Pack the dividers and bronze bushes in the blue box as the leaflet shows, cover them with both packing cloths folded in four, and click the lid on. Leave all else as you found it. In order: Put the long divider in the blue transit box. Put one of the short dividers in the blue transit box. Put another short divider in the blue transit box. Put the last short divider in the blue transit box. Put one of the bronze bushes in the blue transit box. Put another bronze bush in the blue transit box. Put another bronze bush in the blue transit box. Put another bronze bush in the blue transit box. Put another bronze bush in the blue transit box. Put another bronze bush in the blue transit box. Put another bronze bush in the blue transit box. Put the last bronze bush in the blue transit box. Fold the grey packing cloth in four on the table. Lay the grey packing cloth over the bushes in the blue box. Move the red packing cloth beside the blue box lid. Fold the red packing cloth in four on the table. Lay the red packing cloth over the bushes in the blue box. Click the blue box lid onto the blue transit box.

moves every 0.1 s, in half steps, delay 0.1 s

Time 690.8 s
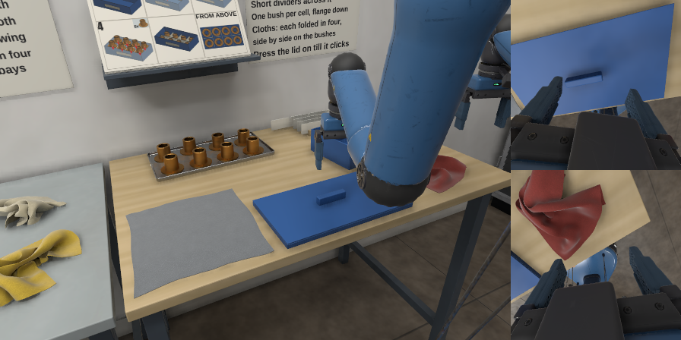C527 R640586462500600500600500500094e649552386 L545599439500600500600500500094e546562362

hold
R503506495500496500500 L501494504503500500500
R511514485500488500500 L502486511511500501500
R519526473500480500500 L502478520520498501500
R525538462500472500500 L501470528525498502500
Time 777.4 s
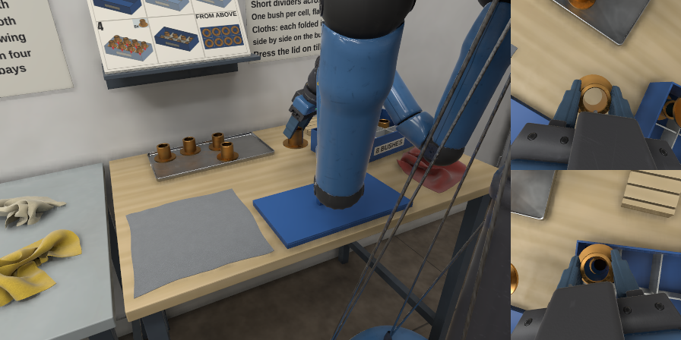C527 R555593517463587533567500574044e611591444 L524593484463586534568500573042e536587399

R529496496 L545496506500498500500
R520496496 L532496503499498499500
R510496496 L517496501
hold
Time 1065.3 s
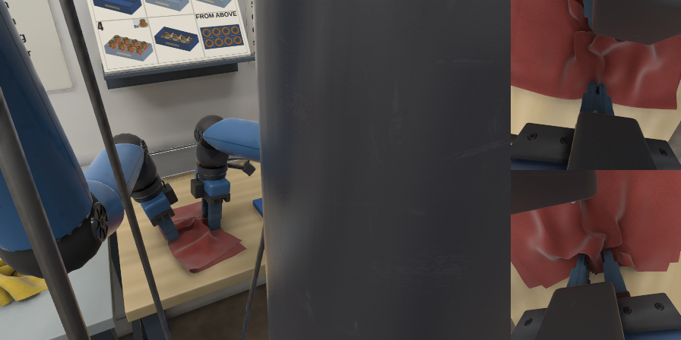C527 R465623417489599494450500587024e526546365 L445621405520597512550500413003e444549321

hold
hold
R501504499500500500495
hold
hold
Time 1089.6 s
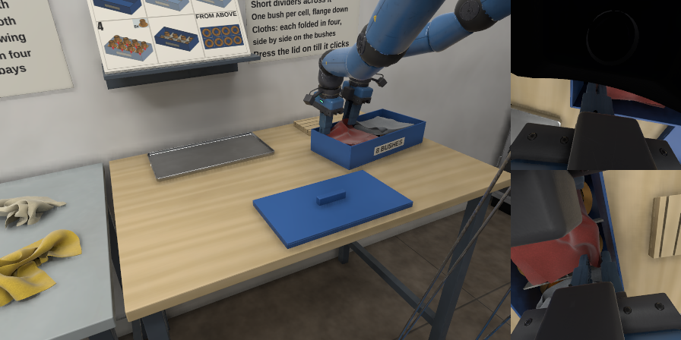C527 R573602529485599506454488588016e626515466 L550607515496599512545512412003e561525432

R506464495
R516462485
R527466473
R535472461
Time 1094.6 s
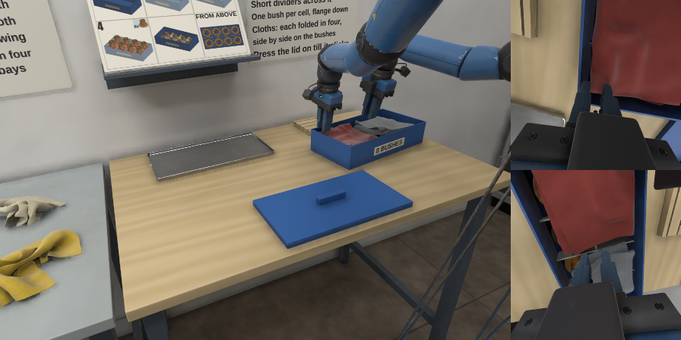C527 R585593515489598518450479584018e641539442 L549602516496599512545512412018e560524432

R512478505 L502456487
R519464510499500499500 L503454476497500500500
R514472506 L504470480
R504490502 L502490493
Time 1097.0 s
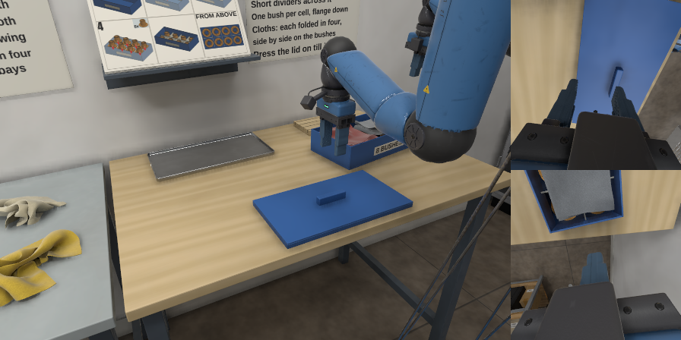C527 R632569547493599512449486585000e655530464 L542593445500600500539500408052e567551371

R535494525 L489530443499500501500
R529496520 L491526454
R520496514 L493520468
R516496509 L496514477
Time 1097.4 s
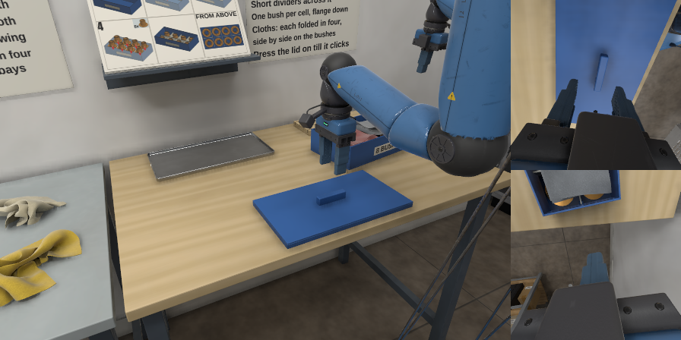C527 R639568551493599512449486585000e657527467 L540599434500600500539500408052e571551362

L498506489
hold
L500500500
R500500500
L500502500500500500497
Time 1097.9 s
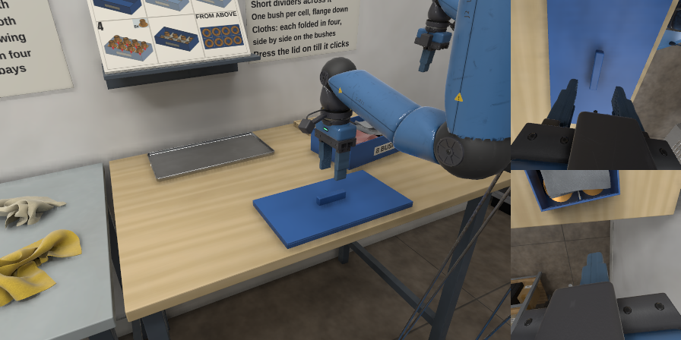C527 R640568552493599512449486585000e658527468 L540600433500600500539500408052e572550360

L500512500
L500528500500500500491
L501544501
L501554501500500500496
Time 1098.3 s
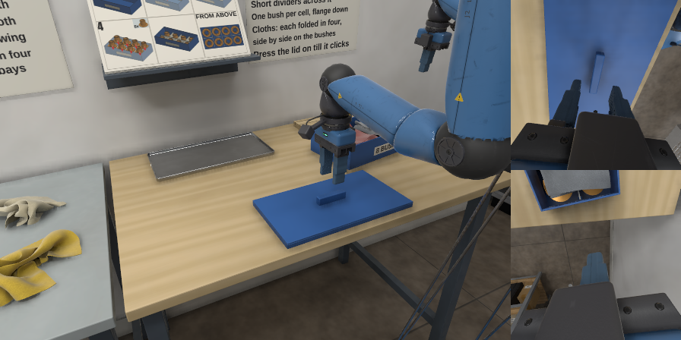C527 R640568552493599512449486585000e658527468 L540606433500600500539500408043e572550360

L500554500
L500546500
L500534500
L500526500
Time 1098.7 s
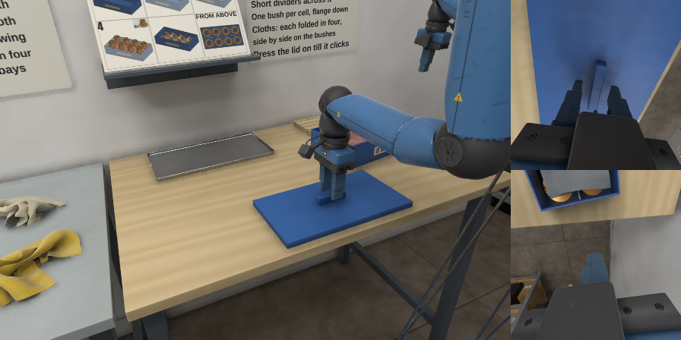C527 R640568552493599512449486585000e658527468 L540616433500600499539500408039e572550360

L500518500
L500512500
L500506500
L500502500
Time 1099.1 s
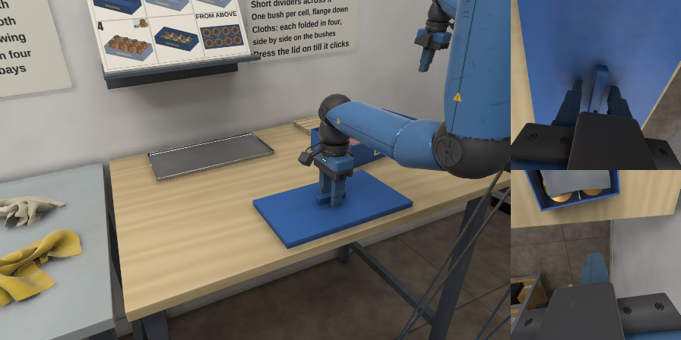C527 R640568552493599512449486585000e658527468 L540620433500600500539500408039e571550361

hold
L500500500500498500484
hold
hold
hold
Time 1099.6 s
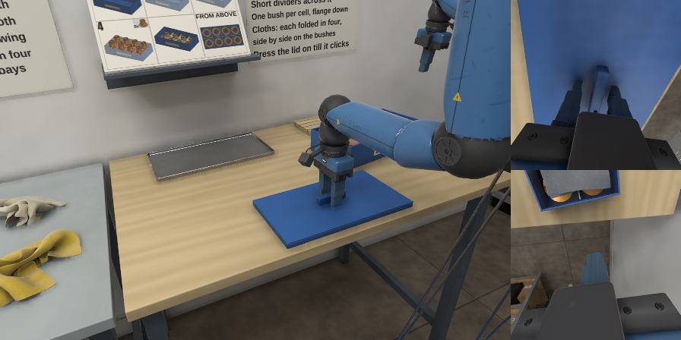C527 R640568552493599512449486585000e658527468 L540620433500600500540500408039e571550361

hold
hold
L501498499500500500477
hold
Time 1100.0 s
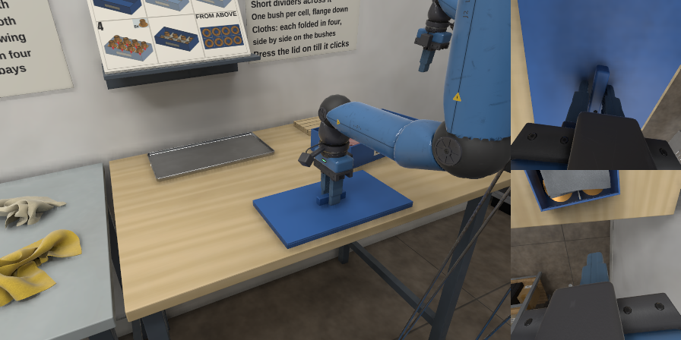C527 R640568552493599512449486585000e658527468 L540620433500600500540500408017e571550361

L500500500
hold
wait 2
L500492500
L500484500
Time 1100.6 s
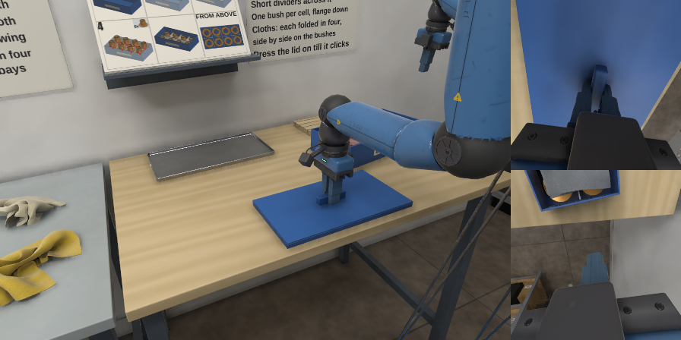C527 R640568552493599512449486585000e658527468 L540619433500600500540500408016e572550361

L500476500
L500468500
L500454500
L500442500
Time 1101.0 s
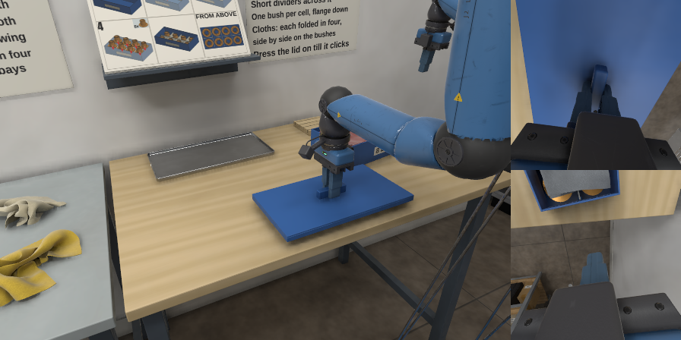C527 R640568552493599512449486585000e658527468 L540612433500600500540500408015e572550360

L500440500
L500442500
L504444504
L508448512
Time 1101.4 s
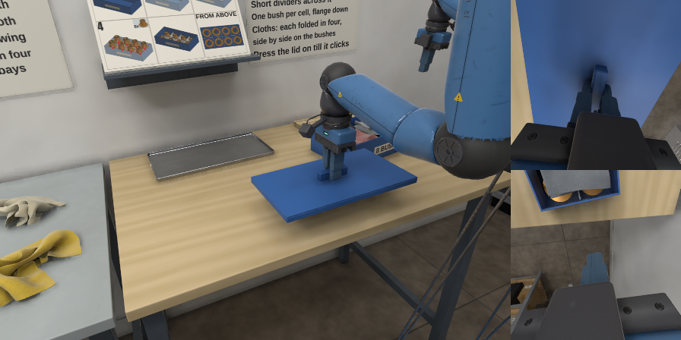C527 R640568552493599512449486585000e658527468 L540599434500600500540500408015e571550361

L517460531
L525472550500498500500
L530478561
L534478566501498499500
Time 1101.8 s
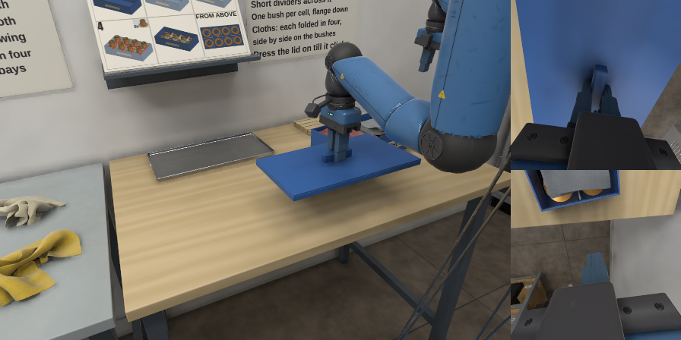C527 R640568552493599512449486585000e658527468 L545592444499600500541500409015e568551369

L536480567501496499500
L537480569
L536478567500498500500
L536478567
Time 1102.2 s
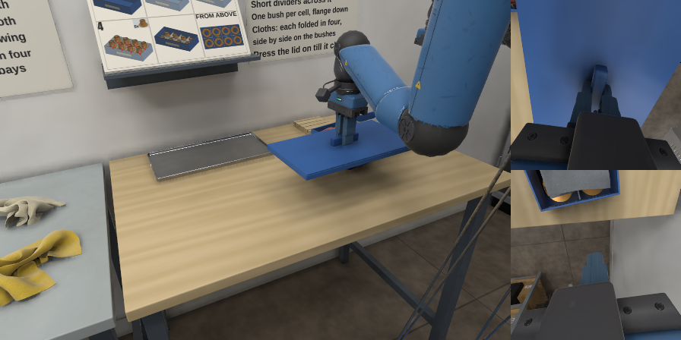C527 R640568552493599512449486585000e658527468 L553588459499600500543500410015e566550383

L536480567501498499500
L537482566501496499500
L537482566
L538484567500498500500
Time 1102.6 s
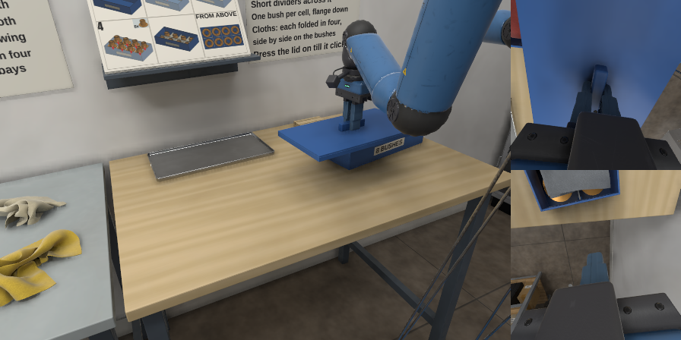C527 R640568552493599512449486585000e658527468 L561585474500600499545500411015e566546397

L538484567500496500500
L538484567
L538484567501498499500
L538484567503498500500
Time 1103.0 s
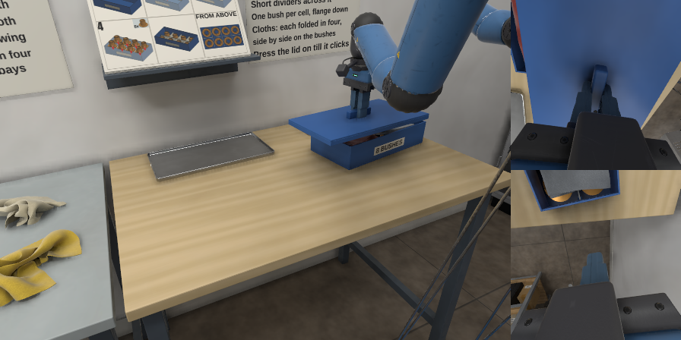C527 R640568552493599512449486585000e658527468 L570582489500600499547499412015e569540412

L537484566501496501500
L539484565
L540484566501498499500
L539484565501496499500
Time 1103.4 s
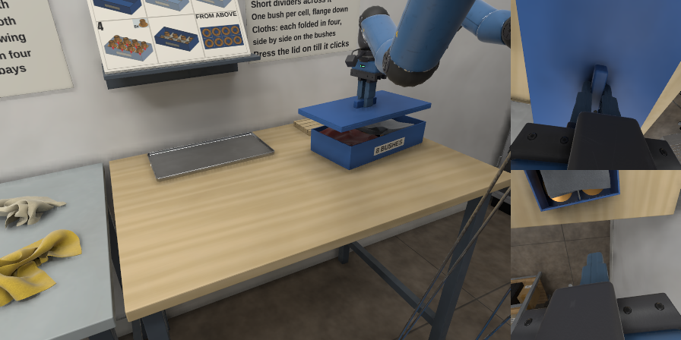C527 R640568552493599512449486585000e658527468 L579580504499600499549500413015e573530426

L533486559
L529488551
L524488543501498499500
L521488535
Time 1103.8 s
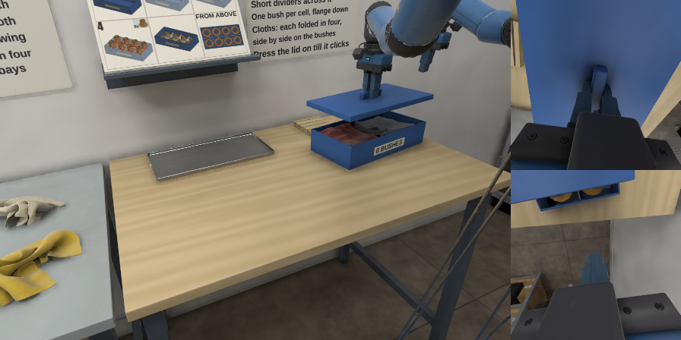C527 R640568552493599512449486585000e658527468 L585577516500600499551500414015e576519437

L515490526
L509494516
L504496507
L501496501
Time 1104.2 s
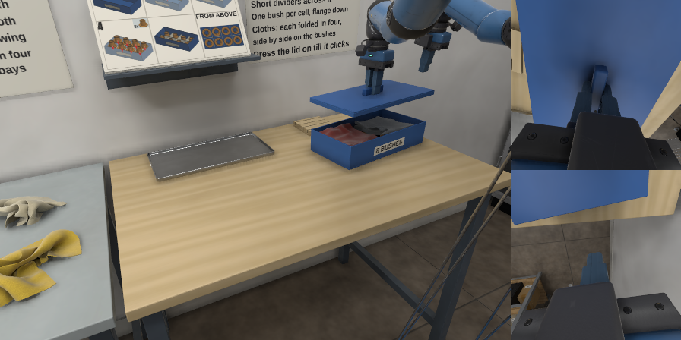C527 R640568552493599512449486585000e658527468 L588577520500600499551500414015e578513441

hold
hold
R499502499 L501500499
R500514500e500516500 L501514499e501516501
R501532499e500534500 L500530500e500534500
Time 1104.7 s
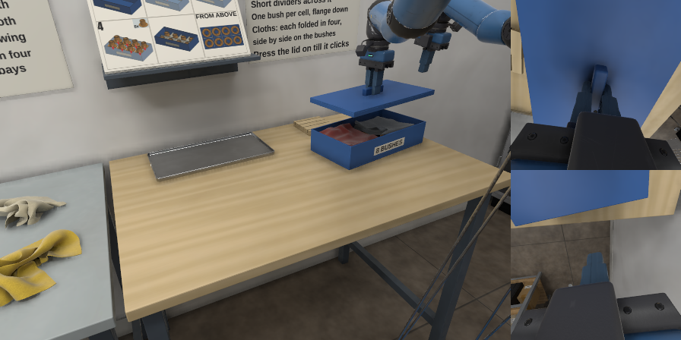C527 R640570552493599512449486585000e658528468 L588578521500600500551500414015e578514442

R501544499e501544499 L499542499e500542500
R500550500e500542497 L500548500e501538501
R500544500e500540500 L500542500e501536501
R499538499e500540500 L500536500e500538500
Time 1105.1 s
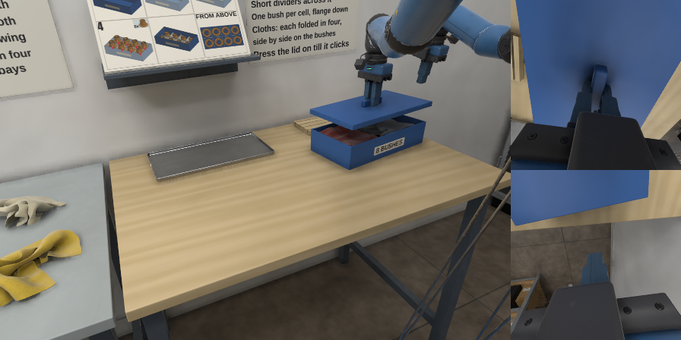C527 R640580552493599512449486585000e658536468 L588588521500600499551500414015e578521442

R500536497e500540500 L499534499e500540500
R500534497e500540500 L500532497e500540500
R501526499e500538503 L501524499e501540499
Re500522503 L501510499e501524499
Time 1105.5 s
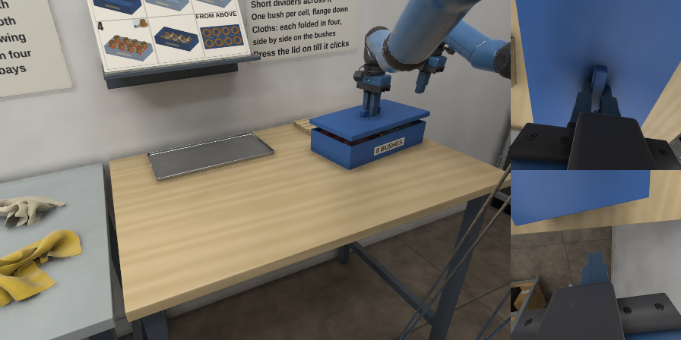C527 R640588552493599512449486585000e658547468 L588596521500600500551500414015e578532442

R500500500
hold
hold
hold
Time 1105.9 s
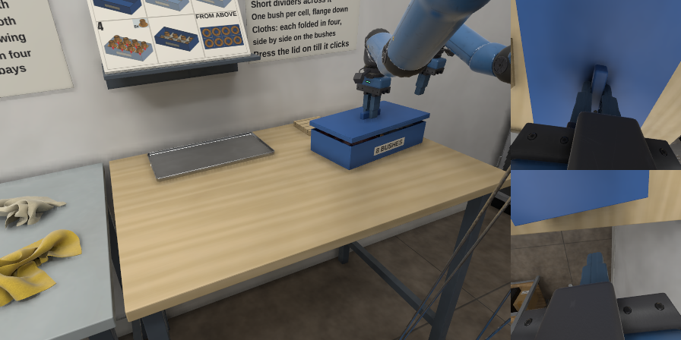C527 R640588552493599512449486585000e658547468 L588596521500600500551500414015e578533441

L499502499500498500500
L499508499
L499510499
L499506499
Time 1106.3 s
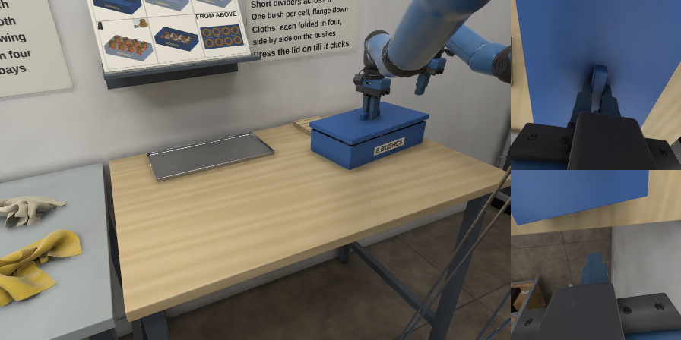C527 R640588552493599512449486585000e658547468 L588598520500600500552500414015e578533441

L499502499
L500502500
hold
hold
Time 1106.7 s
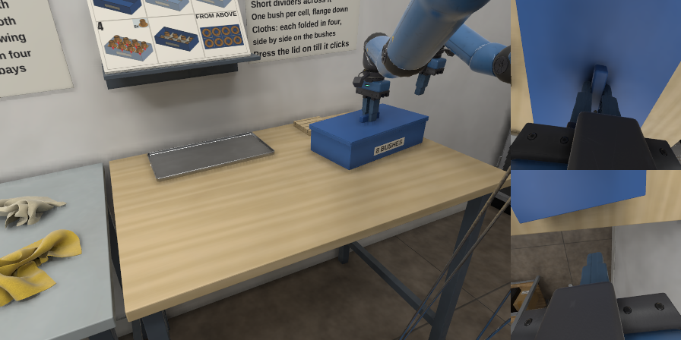C527 R640588552493599512449486585000e658547468 L588599521500600500552500414015e578533442

hold
L501498499
L503500497
L501502499
L500504500
L500502500
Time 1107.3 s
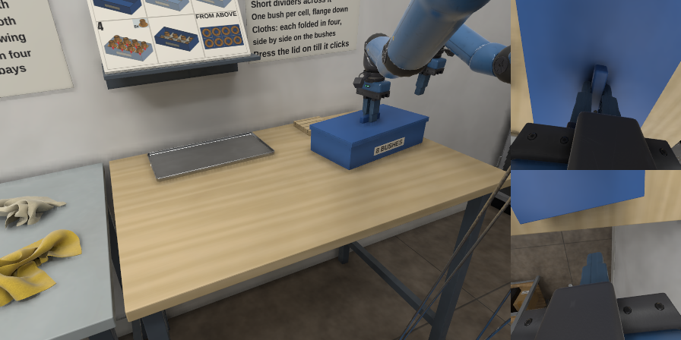C527 R640588552493599512449486585000e658547468 L588600520500600500552500414015e578533442

L499502499
L500504497
L501504499
L501504499
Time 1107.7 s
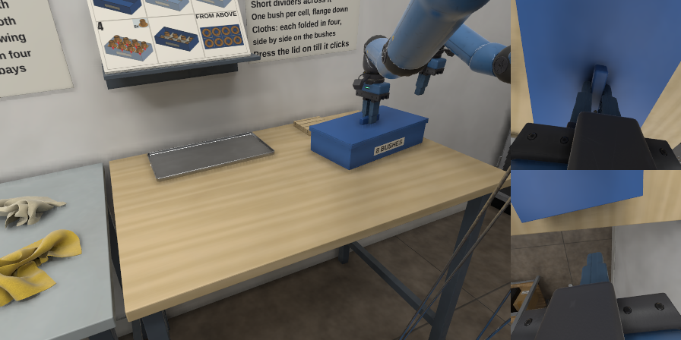C527 R640588552493599512449486585000e658547468 L588601520500600500552500414015e578533442

L500504500
hold
hold
hold
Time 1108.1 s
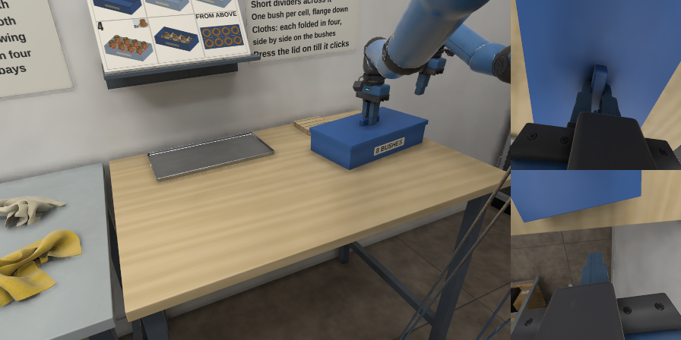C527 R640588552493599512449486585000e658547468 L588602520500600500552500414015e578532442

hold
L499500499
L499504499
L500506500
L501508499
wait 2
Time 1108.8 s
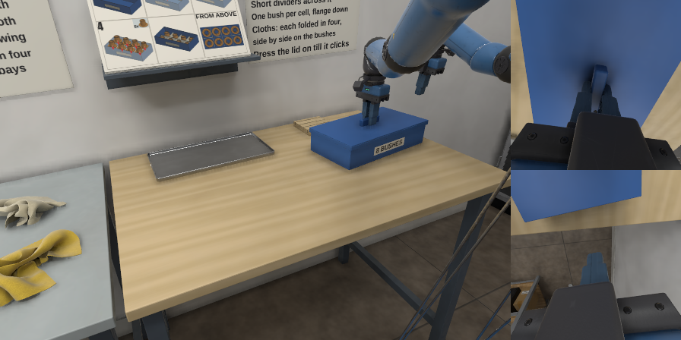C527 R640588552493599512449486585000e658547468 L588602520500600500552500414016e578532443

L499510499
L499514499
L499516499
L499518499
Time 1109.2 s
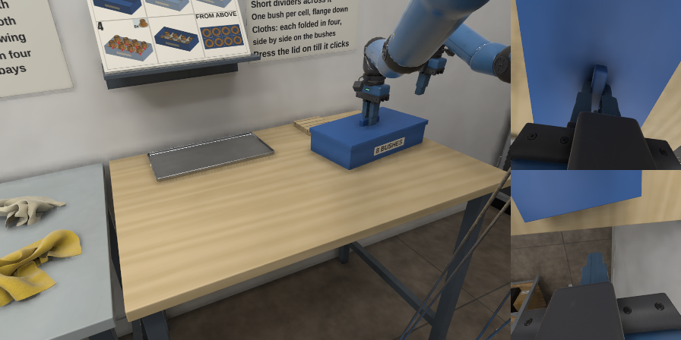C527 R640588551493599512449486585000e658547468 L588602520500600500552500414016e578531443

hold
hold
L500520497
L500524497
L500526497
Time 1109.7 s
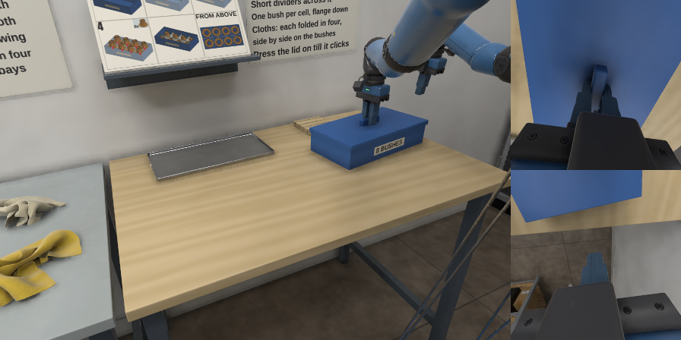C527 R640588551493599512449486585000e658547468 L588602521500600500552500414016e578531443

L499530499
hold
hold
hold
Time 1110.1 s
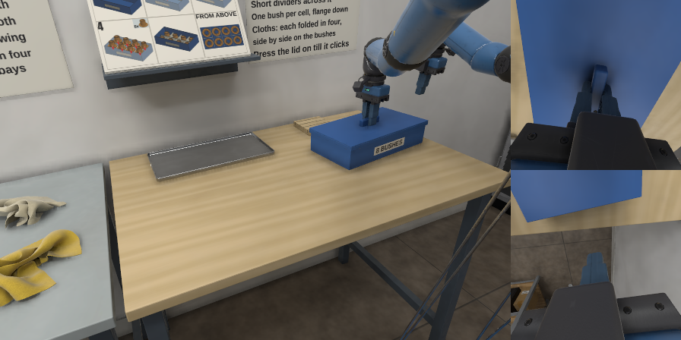C527 R640588551493599512449486585000e658547468 L588603520500600500552500414016e578530443

L500520497
L500514497
L500506497
L501500499
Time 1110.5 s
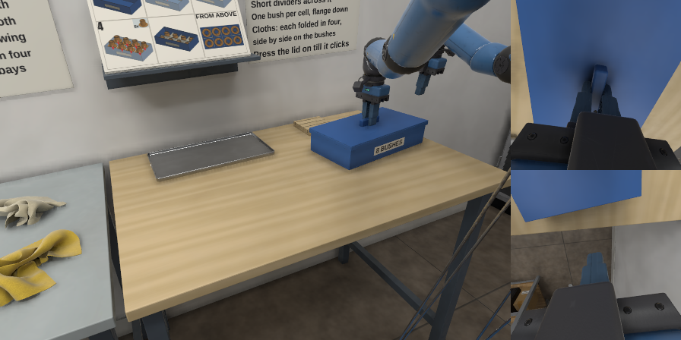C527 R640588552493599512449486585000e658547468 L588603520500600500552500414016e578532442

L501496499
L501492499
L501490499
hold
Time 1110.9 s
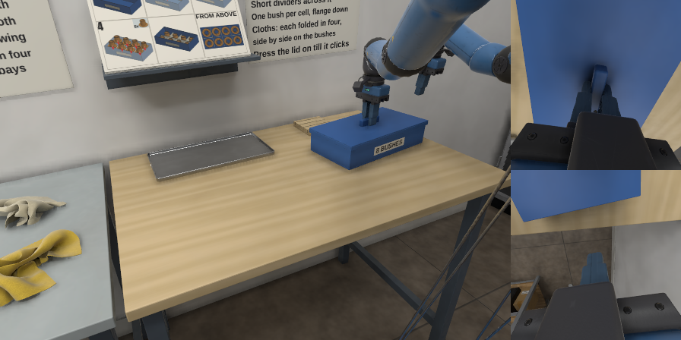C527 R640588552493599512449486585000e658547468 L588603520500600500552500414016e578533442

L501488499
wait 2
L501492499
L501498499500500500522
hold
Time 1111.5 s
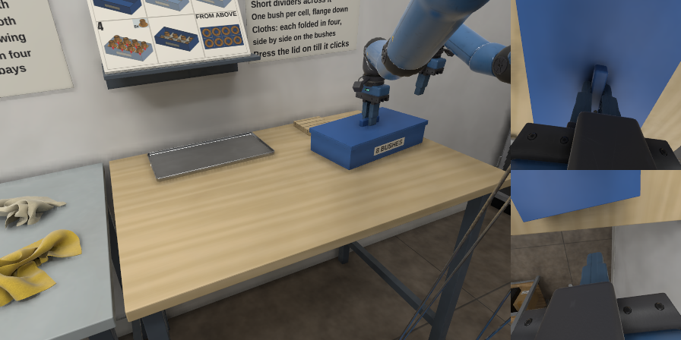C527 R640588552493599512449486585000e658547468 L588603520500600500552500414015e578532442

L500500497
hold
L500500497
hold
